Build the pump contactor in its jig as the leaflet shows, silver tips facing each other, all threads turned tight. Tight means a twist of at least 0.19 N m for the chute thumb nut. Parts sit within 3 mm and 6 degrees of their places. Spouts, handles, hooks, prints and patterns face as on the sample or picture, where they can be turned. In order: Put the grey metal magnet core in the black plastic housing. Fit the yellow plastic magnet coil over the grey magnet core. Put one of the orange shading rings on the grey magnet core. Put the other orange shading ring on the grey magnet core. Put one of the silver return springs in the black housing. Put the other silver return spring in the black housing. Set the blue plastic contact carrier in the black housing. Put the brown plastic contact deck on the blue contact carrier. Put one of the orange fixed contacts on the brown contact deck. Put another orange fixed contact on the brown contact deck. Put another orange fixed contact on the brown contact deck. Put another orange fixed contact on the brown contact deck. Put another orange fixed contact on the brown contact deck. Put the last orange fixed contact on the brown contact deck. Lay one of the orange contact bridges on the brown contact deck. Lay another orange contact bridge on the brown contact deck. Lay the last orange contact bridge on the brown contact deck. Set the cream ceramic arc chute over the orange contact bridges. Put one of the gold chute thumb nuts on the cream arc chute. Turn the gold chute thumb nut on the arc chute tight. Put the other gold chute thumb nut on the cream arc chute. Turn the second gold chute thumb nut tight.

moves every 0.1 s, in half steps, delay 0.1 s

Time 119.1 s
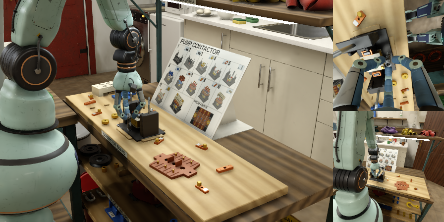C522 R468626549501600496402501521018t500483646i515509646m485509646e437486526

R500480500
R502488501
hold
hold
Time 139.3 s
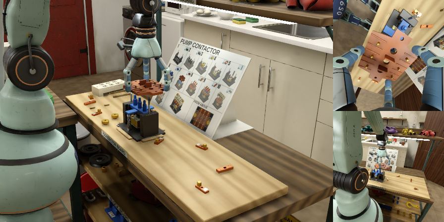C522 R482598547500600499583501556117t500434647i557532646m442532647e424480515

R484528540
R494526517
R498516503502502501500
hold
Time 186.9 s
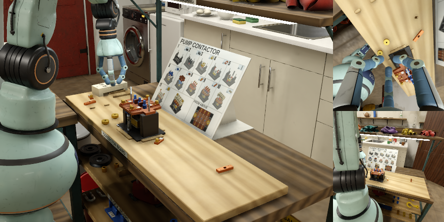C522 R451608582507599490593490465024t500480647i517510647m483510646e426484531

R452538593492420509500
R454538594492422509500
R454538594490422508500
R452536593490422508500
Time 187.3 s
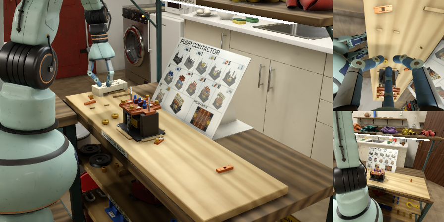C522 R440616602509599487597494524024t500480647i517510647m483510646e426492550

R454536589489424510500
R458534583491430511500
R464532574492438509500
R473534556494452506500
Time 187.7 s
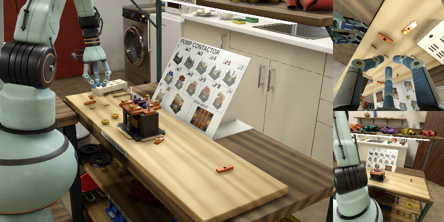C522 R430623622511598483568505573024t500480647i517510647m483510646e422504568

R478536541497464505500
R488530523498480503500
R495522508499492502500
R499512502
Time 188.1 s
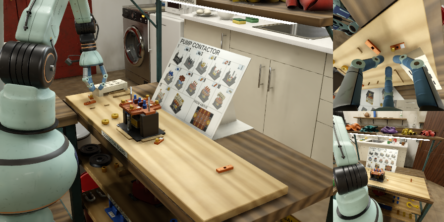C522 R425630631512598482545510589024t500480647i517510647m483510646e419513577

hold
hold
R500500500
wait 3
R503508502500498500500
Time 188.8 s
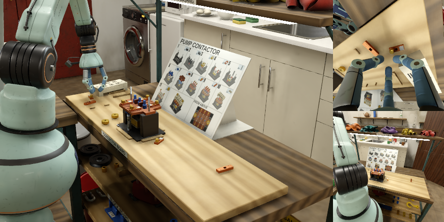C522 R425632632512598483544510589024t500480647i517510647m483510646e419514577

R505516503
R505522503500498500500
R503522502
R502518501
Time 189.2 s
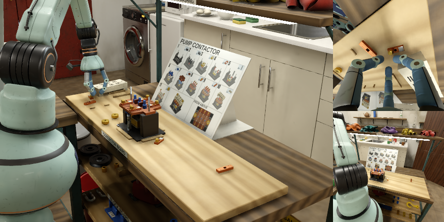C522 R426636632512598483543511590024t500480647i517510647m483510646e420516579

R500514500
R495508497
R487502494
R483500494
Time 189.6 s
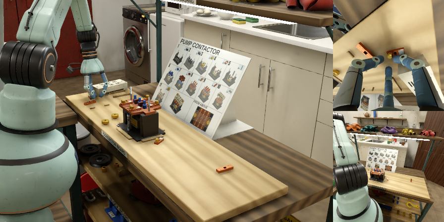C522 R426638632512598483543511590024t500480647i517510647m483510646e420517580

R481500493
R484500492
R487498494
R492490497
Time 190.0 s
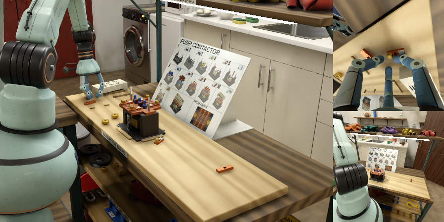C522 R422638630512598483543510590024t500480647i517510647m483510646e418516579

R497484498
R498482499
R500482500
hold
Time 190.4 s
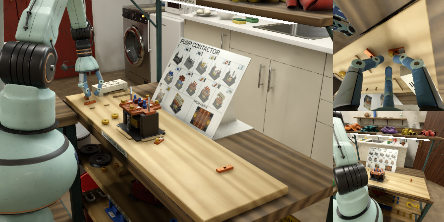C522 R421635630512598483543510590024t500480647i517510647m483510646e417514578

R500496500
hold
hold
R500500500503508499500
R499498502506518499500
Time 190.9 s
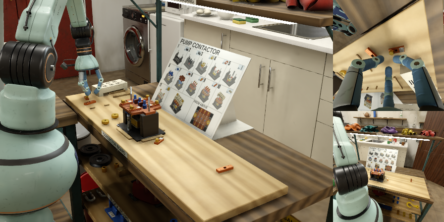C522 R421634630512598483544510589024t500480647i517510647m483510646e417514577

R496496500508534498500
R493494500511550498500
R491492499516568498500
R491490499519580500500
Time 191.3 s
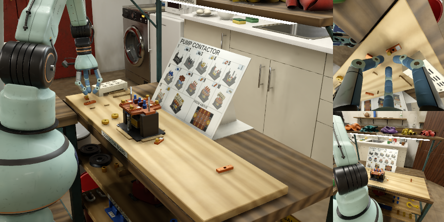C522 R420633630509599487569503572024t500480647i517510647m483510646e418512576

R491490499518586502500
R490490501515586503500
R490492501512574503500
R493494500509560504500
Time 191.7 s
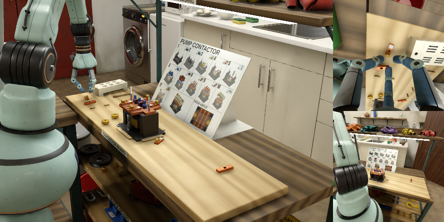C522 R417631630503600496598498518024t500480647i517510647m483510646e419508572

R496496500507542504500
R497498498503526502500
R498498499502512501500
hold
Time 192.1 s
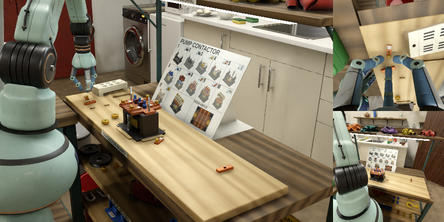C522 R416630630500600500599500490024t500480647i517510647m483510646e419506570

hold
hold
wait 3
R502510501500502500500
R502520501
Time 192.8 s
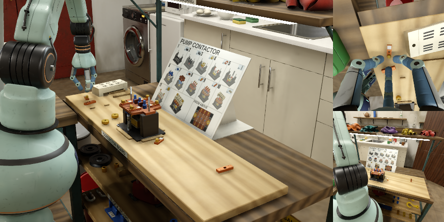C522 R416630630500600500599500489024t500480647i517510647m483510646e419505570

R502528501500502500500
R502530501500502500500
R500526500500502500500
R500518500
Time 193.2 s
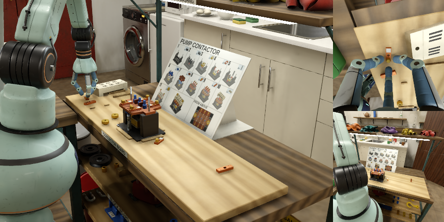C522 R417636630500600500599500488024t500480647i517510647m483510646e420508572

R500510500
hold
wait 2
Rt500505500i496497500m504497500
hold
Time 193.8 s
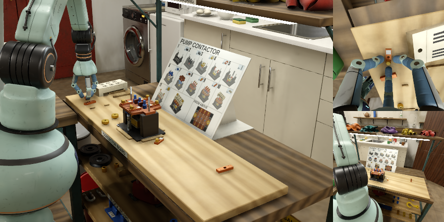C522 R417638630500600500599500487024t500480647i517510647m483510646e420510574

Rt500505500i496497500
Rt500505500i495497500m504497500
Rt500505500i495497500m504498500
Rt500505500i495497500m504498500
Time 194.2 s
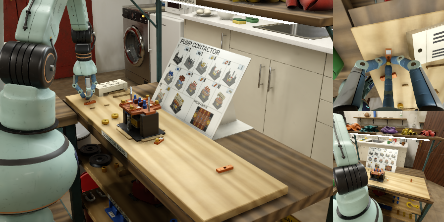C522 R417638630500600500599500487012t500487647i512507647m488507647e420510574

Rt500505500i495497500m505498500
Rt500504498i494497497m506497497
Rt500511493i484491489m515491490
Rt500518488i476486481m523486482
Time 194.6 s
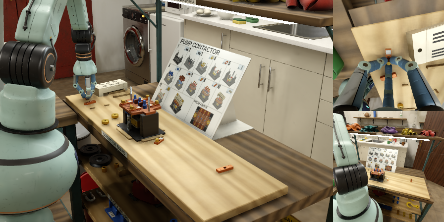C522 R417638630500600500599500487007t500489647i510506648m490506647e420510574

Rt500519488i475485480m524486482
hold
Rt500514492i481488486m516491489
Rt500513493i482488487m515491490
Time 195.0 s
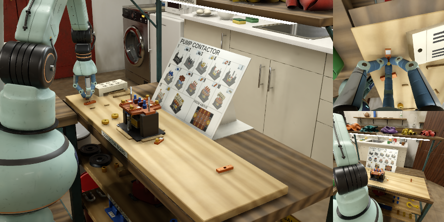C522 R417638630500600500599500487005t500490646i509506647m491505646e420510574

hold
R500494500
R500482500
R506466494500496500500
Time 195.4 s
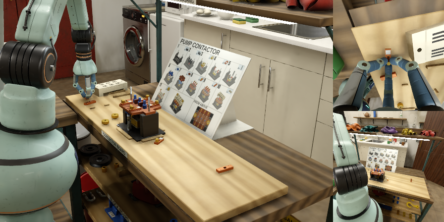C522 R417637630500600500599500487005t500489646i509506647m491505646e420510573

R515452484500488500500
R534446465500476500500
R554450447498462499500
R568454432498452499500
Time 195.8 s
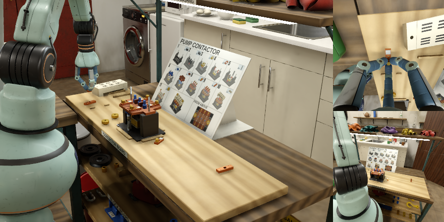C522 R422627625500600500600500501005t500489646i509506647m491505646e421503567

R574460426500446500500t500515491i480486484m518489488
R575462425500446500500t500517490i478485482m520488486
R576462423498444499500t500519489i475483480m522487484
R576462423498444499500
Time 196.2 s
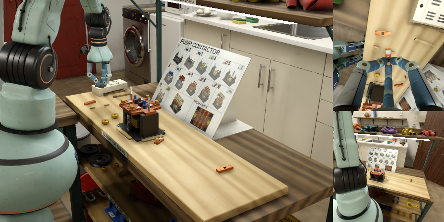C522 R438618609499600501592500540005t500489646i509506647m491505646e427494552

R578462424498446499500
R578462424498444499500i476483479
R576464423498444499500
R576464423498446499500
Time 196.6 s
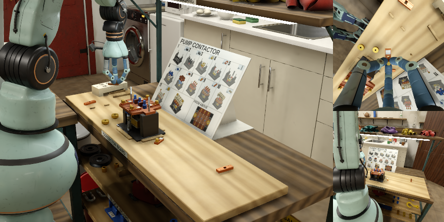C522 R455610593499600501568500574005t500489646i509506647m491505646e430487537

R577462421497444498500
R578462424497444498500
R577462426498446499500
R577474426498446499500
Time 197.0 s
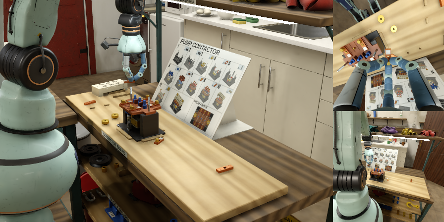C522 R471602576499600500532500595005t500489646i509506647m491505646e430484526

R573494428498448499500
R559524443498458499500
R536556466498476499500
R516562486498490499500
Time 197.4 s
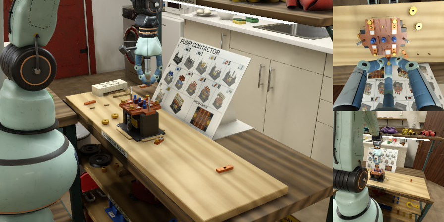C522 R485603562499600500499500600005t500489646i509506647m491505646e432483522

R507546497
R503524499i476482479m521488485
R500510500
hold
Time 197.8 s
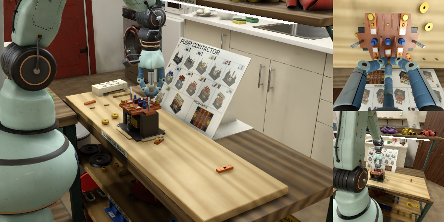C522 R486612562499600500496500600005t500489646i509506647m491505646e438486526

hold
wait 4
R501502498503502502500t501519489i476481479
R503506495508504503500
R503508495508504503500
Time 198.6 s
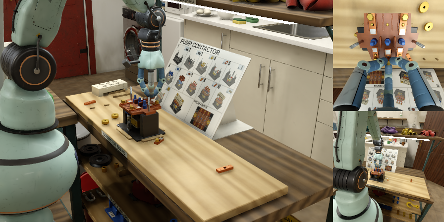C522 R486612562499600500497500600005t500489646i509506647m491505646e439486526

R504508498506502502500
R502510501503502502500
R500512500
R500516500
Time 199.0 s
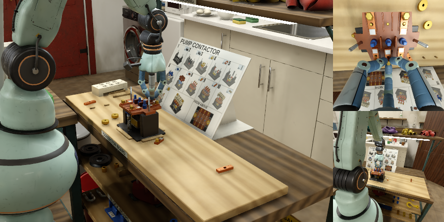C522 R487613561497600505499495600005t500489646i510505647m491505646e440487525

R499518502
R497518501i475486481m523487483
hold
hold
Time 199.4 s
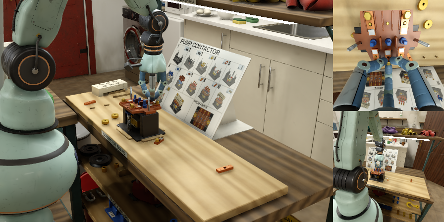C522 R487614561497600505499495600005t500490646i510506647m491505646e441487526

hold
hold
Rt500514492i480488486m517489488
Rt500505497i493496496m506496496
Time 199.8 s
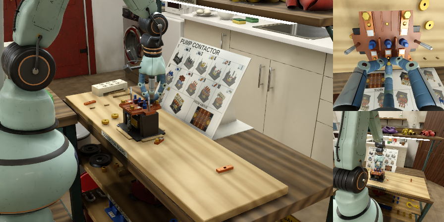C522 R486616561497600505499495600005t500490646i510506647m492506646e441488526

Rt500499500i501501500m499500500
Rt500497500i503502500m498502500
Rt500495500i504503500m497502500
hold
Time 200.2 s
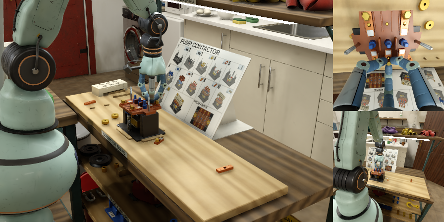C522 R486616561497600505499495600009t500488646i511507647m490507646e441488526

hold
Ri502500500m498501500
Rt500499501i501500500
Rm498500501
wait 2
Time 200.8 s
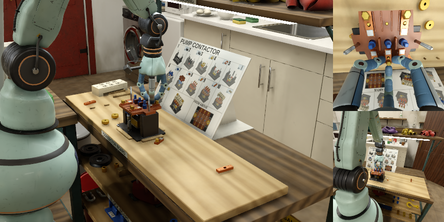C522 R486616561497600505499495600018t500483647i515509647m486508647e441488527

hold
R500490500
R500480500
R500476500
R500480500
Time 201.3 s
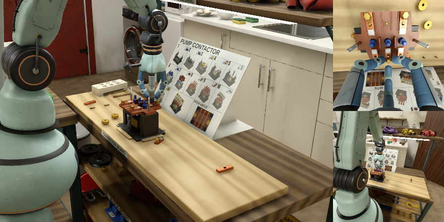C522 R486613561497600505499495600018t500483647i515509647m485508647e440487526

R500488500
R500496500
hold
hold
R500490496502498501500t500503499i496498498m504498498
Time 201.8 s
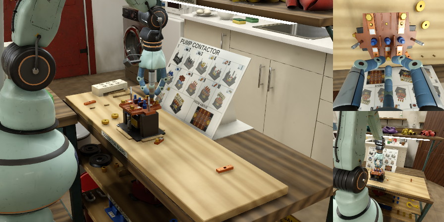C522 R487611561497600505499495600018t500483647i515509647m485508647e438486524

R501480491503494502500t500507497i491495496m509495496
R506472475509484504500t500503499i496498498m504498498
R512470455516472505500t500506497i493495496m507496496
R515476433523460508500t500499501i501500501m499500501
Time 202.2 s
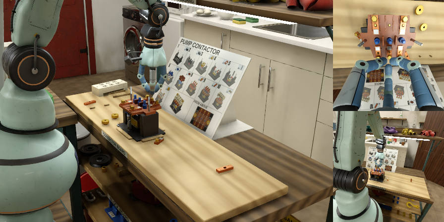C522 R487607559495600508493491599006t500488645i509506644m491505644e436485522

R517484418531450511500t500503499i497498499m504498499
R520506410535446508500t500505498i493496497m507496497
R519532415536448504500t500497502i504503503m496503503
R514570442525464502500
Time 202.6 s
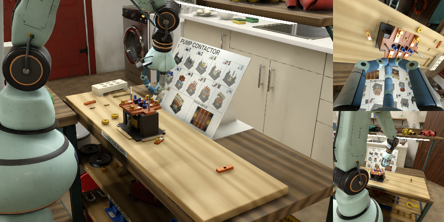C522 R490604543482595527462469587000t500491644i507504644m494503644e440485515

R506596473512482500500
R501598491
R499582497i501500500
R498556499m499500500
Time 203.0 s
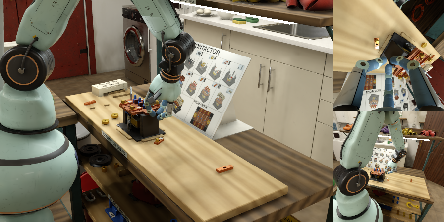C522 R492622535476590535449457575011t500487647i512507647m489507647e458494513

R499536502
R499516502
R500504500
hold
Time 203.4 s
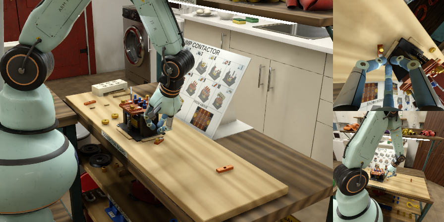C522 R492631535476591535449458575012t500486647i512507647m488507647e464498514

hold
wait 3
R499508502
R498518503
R500524504502498501500
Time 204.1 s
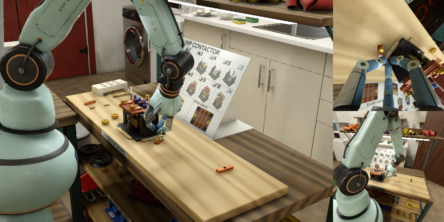C522 R492632535476591535449458575012t500486647i512507647m488507647e464499514

R501526503
R500520500
R500514500
R500508500
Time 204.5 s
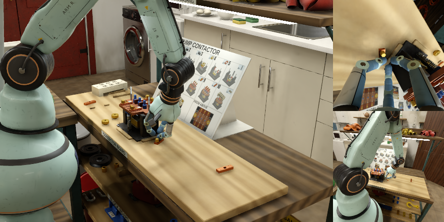C522 R492636536475590535448457574011t500487647i512507647m488507647e468502514

hold
Rt500497501
hold
R498502499t500496502
R494502494t500496502
R491502487t500495502
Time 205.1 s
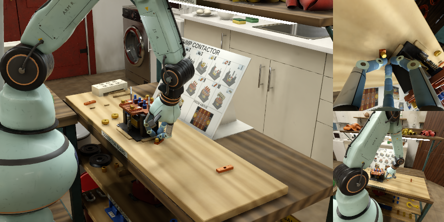C522 R492637536476590535448457574010t500488646i512507647m488507647e469502514

R490502482
R488502478t500494503
R488502478
R487502480t500493503
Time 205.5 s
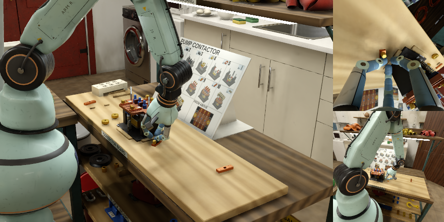C522 R490637532476590535448457574010t500488646i512507647m488507647e468502512

R489502481
R492502483t500492503
R495496490t500492503
R496488495t500492503
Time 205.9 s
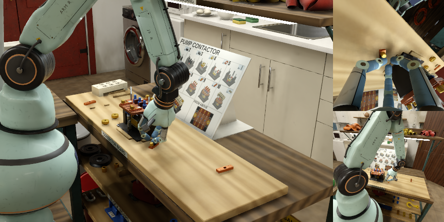C522 R488637528476590535448457574011t500487646i512507647m488507647e468501510

R498484499
R500482500t500499500
Rt500504499
Rt500505498
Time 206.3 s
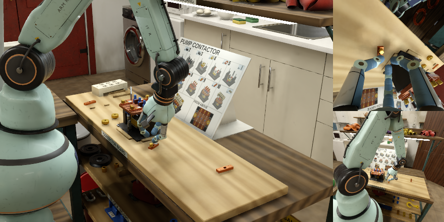C522 R487633528476590535448457574015t500481648i512507647m488507647e465499510

hold
Rt500502499
R500498500t500497500i504502500m497502500
R500490500500502500500t500497500
R500482500496508502500i503502500m497502500
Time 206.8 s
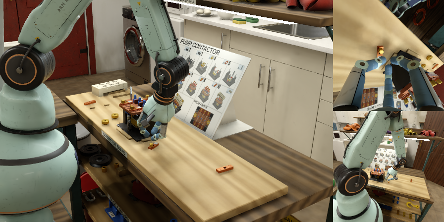C522 R487633528476590535448457574013t500485647i513507647m487507647e465499510

R498478499491522506500
R498480499488538511500
R499488497483554515500
R500496496478568519500
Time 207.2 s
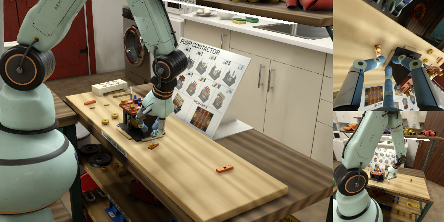C522 R487629528477591534463460584020t500482647i515509647m485509647e461495510

R500500496475576520500
R500500496475580520500
R498502496476582518500
R499502497477584516500
